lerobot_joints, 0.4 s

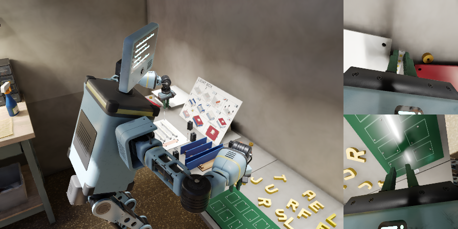R joints 115 91 -95 113 89 -88 -53, 372 -498 960, 0 -1 -100, -97 26 0, 24. L joints 103 54 -92 76 -93 80 -69, 559 421 884, 0 0 -100, -100 1 0, 14. Torso joints 444. Base. Camera -312 -1053 1842, 46 73 -51, 85 -53 1
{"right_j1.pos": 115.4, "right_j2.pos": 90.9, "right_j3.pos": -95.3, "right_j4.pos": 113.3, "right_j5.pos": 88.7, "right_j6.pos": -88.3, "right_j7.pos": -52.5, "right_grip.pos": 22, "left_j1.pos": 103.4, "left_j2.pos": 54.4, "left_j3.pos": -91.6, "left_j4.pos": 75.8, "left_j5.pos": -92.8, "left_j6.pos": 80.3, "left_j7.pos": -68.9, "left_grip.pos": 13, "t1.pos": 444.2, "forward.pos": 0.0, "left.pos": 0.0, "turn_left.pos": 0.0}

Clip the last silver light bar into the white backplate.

{"right_j1.pos": 115.4, "right_j2.pos": 91.0, "right_j3.pos": -95.3, "right_j4.pos": 113.3, "right_j5.pos": 88.7, "right_j6.pos": -88.3, "right_j7.pos": -52.5, "right_grip.pos": 22, "left_j1.pos": 107.7, "left_j2.pos": 57.7, "left_j3.pos": -89.9, "left_j4.pos": 87.9, "left_j5.pos": -92.3, "left_j6.pos": 86.3, "left_j7.pos": -60.3, "left_grip.pos": 0, "t1.pos": 444.2, "forward.pos": 0.1, "left.pos": -0.1, "turn_left.pos": 0.0}
